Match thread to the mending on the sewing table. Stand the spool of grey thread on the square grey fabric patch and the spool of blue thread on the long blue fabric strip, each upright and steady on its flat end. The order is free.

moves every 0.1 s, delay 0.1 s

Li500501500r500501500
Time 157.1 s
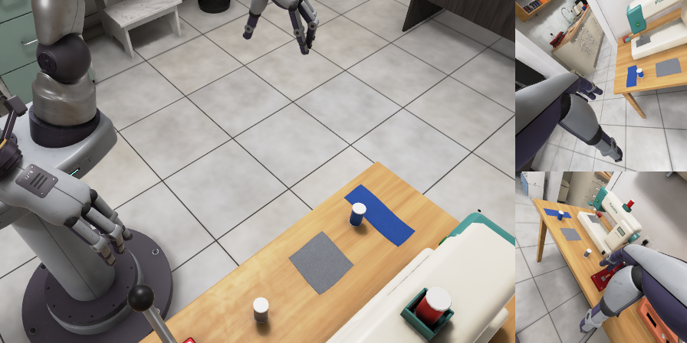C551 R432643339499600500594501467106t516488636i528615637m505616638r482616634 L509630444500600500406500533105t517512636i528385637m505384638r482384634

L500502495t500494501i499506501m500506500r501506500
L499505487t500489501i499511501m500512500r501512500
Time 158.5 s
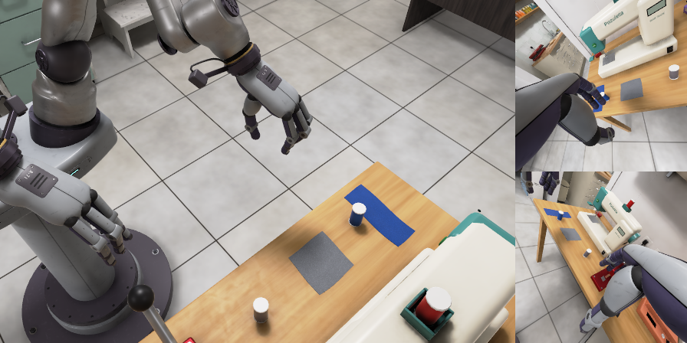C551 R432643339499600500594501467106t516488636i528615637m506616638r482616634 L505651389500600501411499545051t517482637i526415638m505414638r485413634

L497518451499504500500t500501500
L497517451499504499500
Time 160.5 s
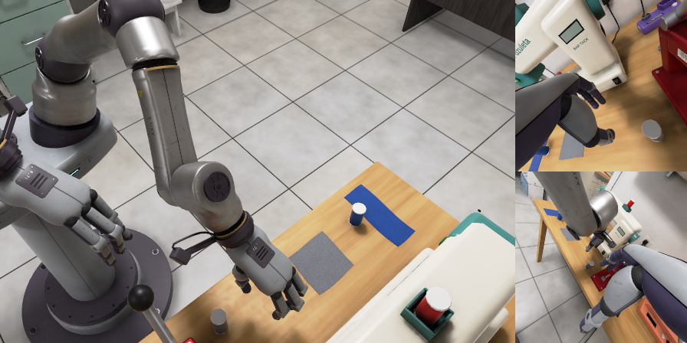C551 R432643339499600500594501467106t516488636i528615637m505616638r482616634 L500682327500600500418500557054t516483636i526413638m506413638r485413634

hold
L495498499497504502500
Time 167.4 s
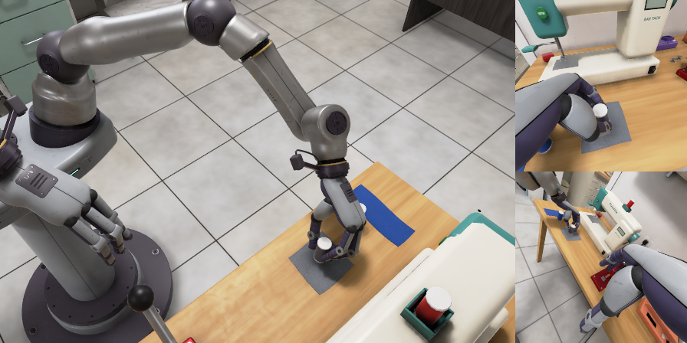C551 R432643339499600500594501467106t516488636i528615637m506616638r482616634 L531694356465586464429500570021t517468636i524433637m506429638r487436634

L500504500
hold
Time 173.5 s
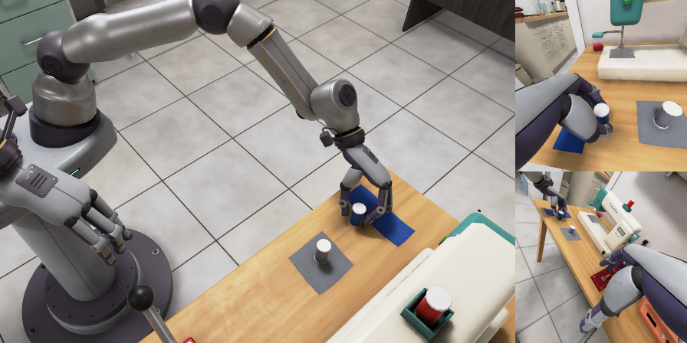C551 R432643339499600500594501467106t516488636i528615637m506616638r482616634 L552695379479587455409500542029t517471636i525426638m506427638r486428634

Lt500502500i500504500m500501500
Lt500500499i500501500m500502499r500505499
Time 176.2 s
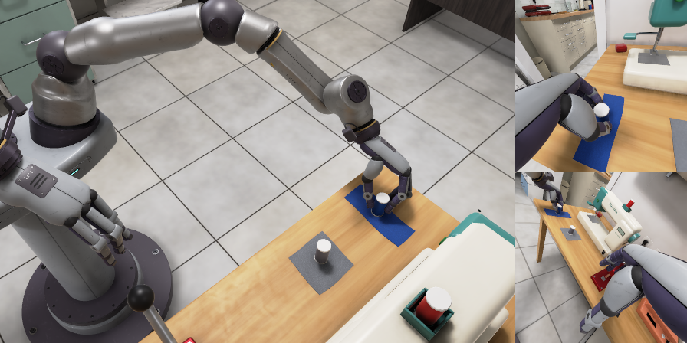C551 R432643339499600500594501467106t516488636i528615637m505616638r482616634 L565695385487586451403500525021t517469637i524432638m506430638r487436633

Lt500489497i500505498m500505498
Lt500497500i500502500m500502500
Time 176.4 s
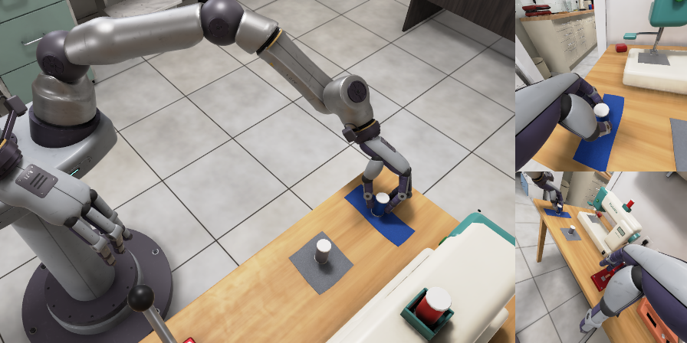C551 R432643339499600500594501467106t516488636i528615637m506616638r482616634 L565695385487586451403500525021t517469636i524432637m505430638r487436633

Lt500501500i500499500m500499500r500499500
Lt500502500i500499500m500498500r500498500
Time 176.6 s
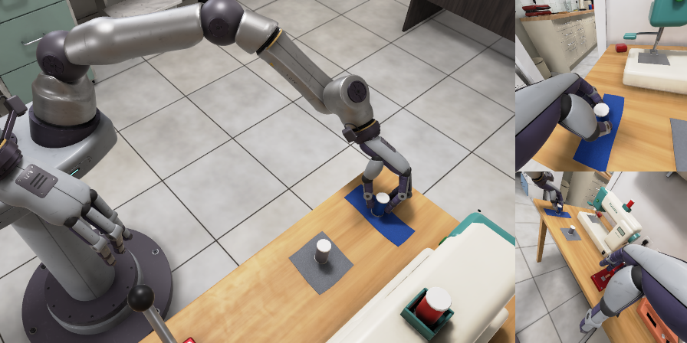C551 R432643339499600500594501467106t516488636i528615637m506616638r482616634 L565695385487586451403500525021t518469637i524432637m505430638r487436633

Lt500502500i500498500m500498500r500497500
Lt500502500i500497500m500497500r500497500
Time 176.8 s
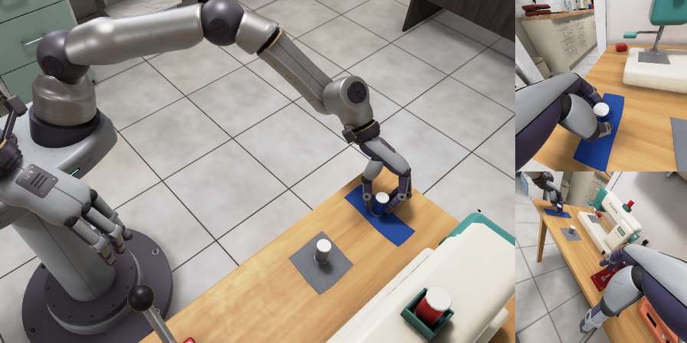C551 R432643339499600500594501467106t516488636i528615637m506616638r482616634 L565696385487586451403500525024t517471637i524431637m505429638r487435633

Lt499505500i501493500m500493500r499493500
Lt499510500i501488501m500489500r499486500
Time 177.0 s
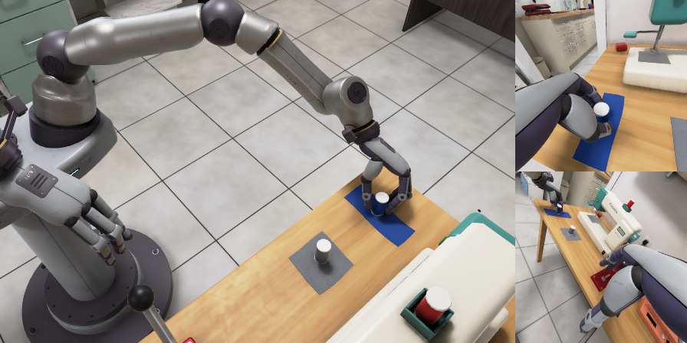C551 R432643339499600500594501467106t516488636i528615637m505616638r482616634 L565696385487586451403500525026t517472637i524430637m505427638r487433633

Lt499511500i501486500m500488499r499489500
Li501490500r499488500
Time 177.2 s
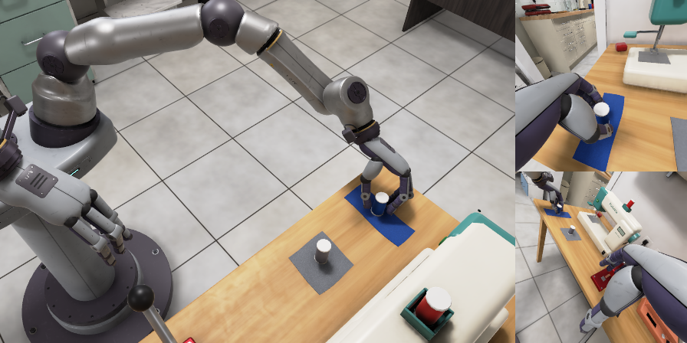C551 R432643339499600500594501467106t516488636i528615637m505616638r482616634 L565696385487586451403500525037t517476637i525424638m505421638r486426633

Lr499492500
Lm500499500
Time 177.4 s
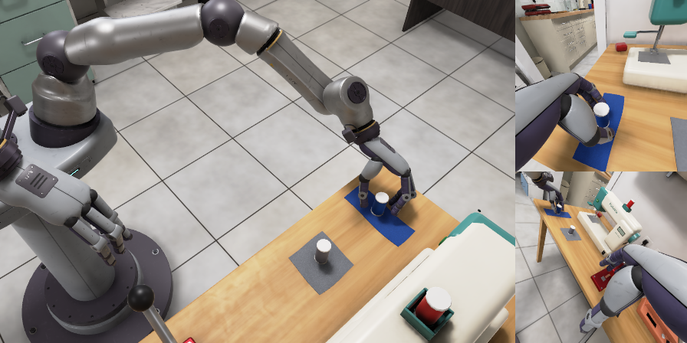C551 R432643339499600500594501467106t516488636i528615637m506616638r482616634 L565696385487586451403500525051t516482637i526415638m506414638r485419633

hold
hold
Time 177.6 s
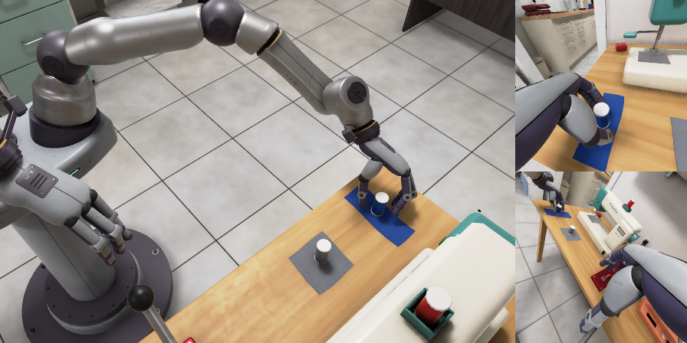C551 R432643339499600500594501467106t516488636i528615637m506616638r482616634 L565696385487586451403500525054t516484637i526414638m506413638r485413633

L500499500
L501492504
L503484509
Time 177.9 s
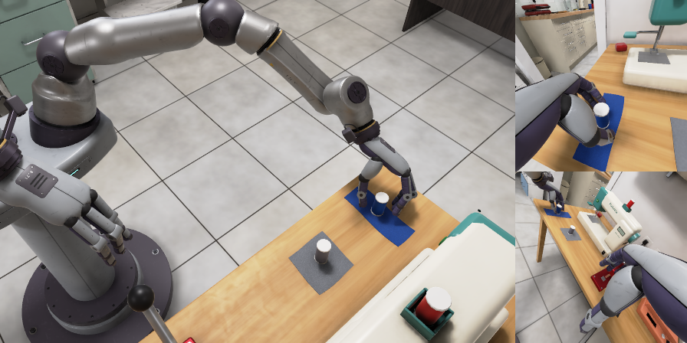C551 R432643339499600500594501467106t516488636i528615637m505616638r482616634 L565695385487586451403500525054t516484637i526414638m506413638r485413633

L504475514
L503467517
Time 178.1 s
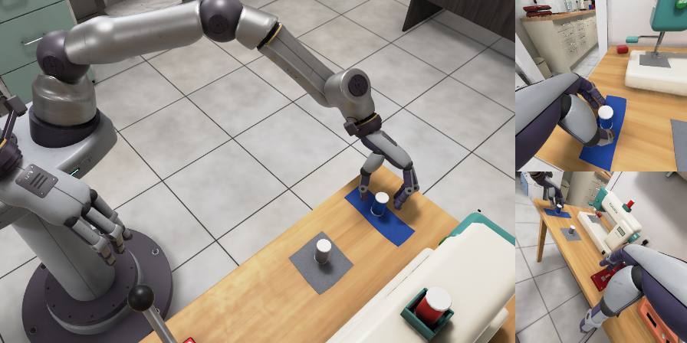C551 R432643339499600500594501467106t516488636i528615637m506616638r482616634 L566691388487586451403500525054t516484637i526414638m505413638r485413633

L498460516
L492456514
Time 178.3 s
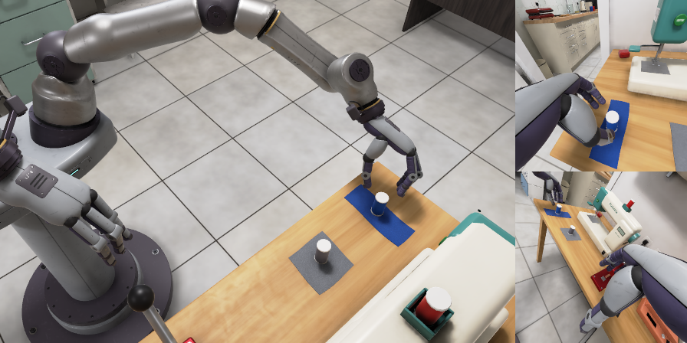C551 R432643339499600500594501467106t516488636i528615637m505616638r482616634 L567683392487586451403500525054t516484637i526414638m505413638r485413633

L486458510
L484462507
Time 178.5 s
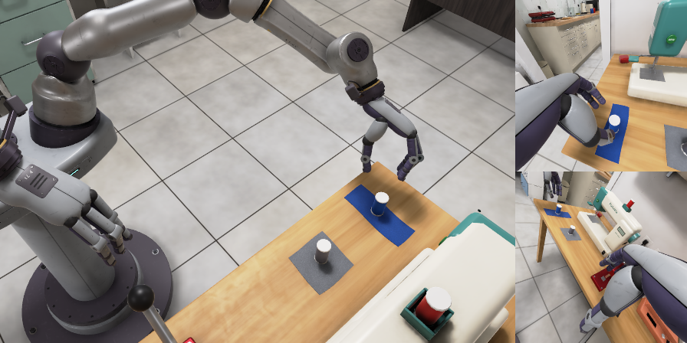C551 R432643339499600500594501467106t516488636i528615637m506616638r482616634 L564674395487587451403500525054t516484637i526414638m505413638r485413633

L487471504
L491481502
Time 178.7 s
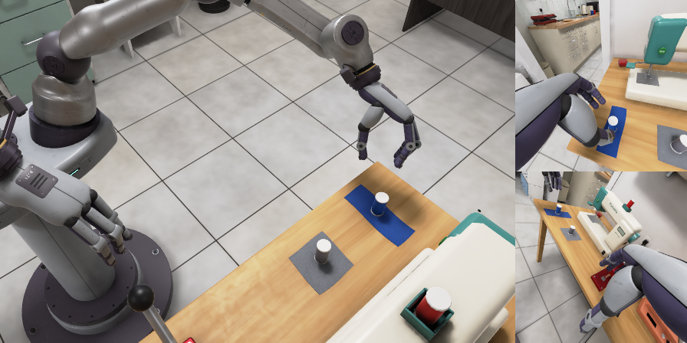C551 R432643339499600500594501467106t516488636i528615637m505616638r482616634 L561666396488587451403500525054t516484637i526414638m506413638r485413633

L495491500
L498497500
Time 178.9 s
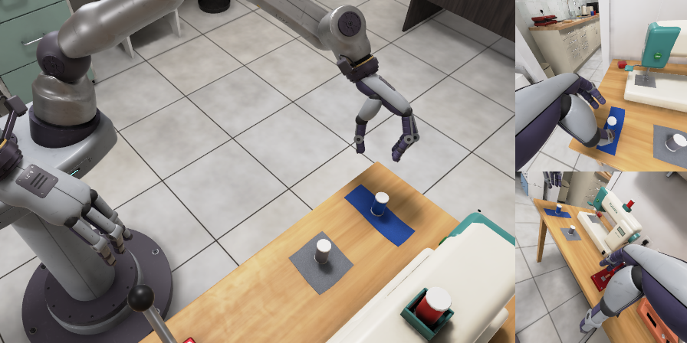C551 R432643339499600500594501467106t516488636i528615637m506616638r482616634 L559662396487586451403500525054t516484637i526414638m505413638r485413633

hold
hold
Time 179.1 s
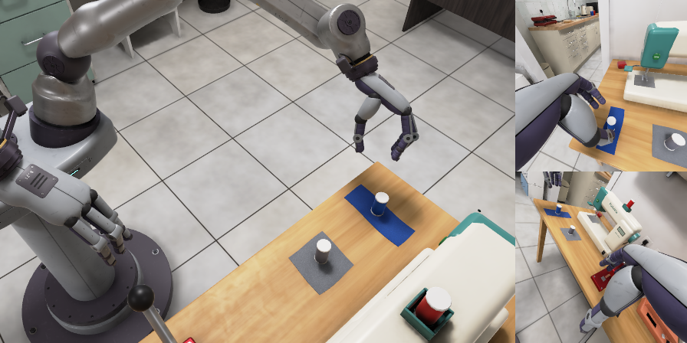C551 R432643339499600500594501467106t516488636i528615637m505616638r482616634 L559662396487586451403500525054t516484637i526414638m506413638r485413633

hold
hold
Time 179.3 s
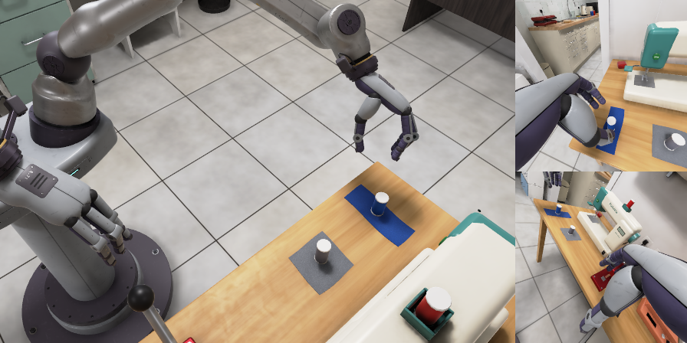C551 R432643339499600500594501467106t516488636i528615637m506616638r482616634 L559662396487586451403500525054t516484637i526414638m506413638r485413633

hold
hold
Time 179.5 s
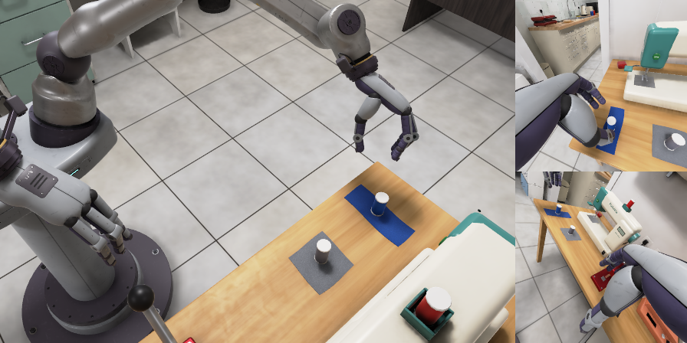C551 R432643339499600500594501467106t516488636i528615637m506616638r482616634 L559662396487586451403500525054t516484637i526414638m505413638r485413633

hold
hold
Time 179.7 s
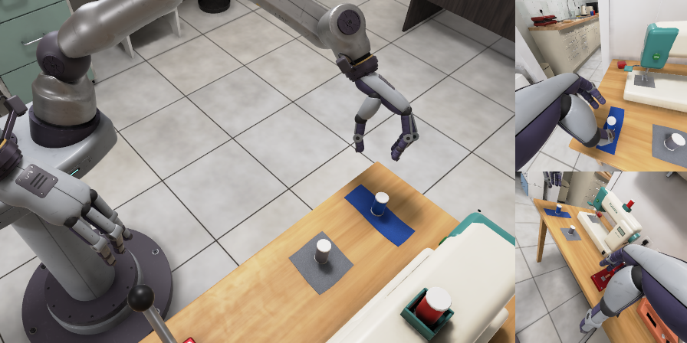C551 R432643339499600500594501467106t516488636i528615637m506616638r482616634 L559662396487586451403500525054t516484637i526414638m506413638r485413633

done
